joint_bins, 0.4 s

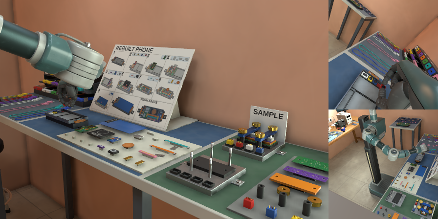R joints 65 11 -79 66 107 -51 -56, 551 174 48, -4 23 -97, -5 97 24, 2, tips 18 34 106, 18 57 108, 6 44 64, -10 42 58, -22 41 53. Torso joints 685. Base. Camera -48 -876 332, 72 65 -25, 68 -74 1

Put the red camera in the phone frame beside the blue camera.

122 116 129 112 130 132 118 0 128 128 128 128 128 128 128 128 128 128 128 128 128 128 128 129 128 128 128
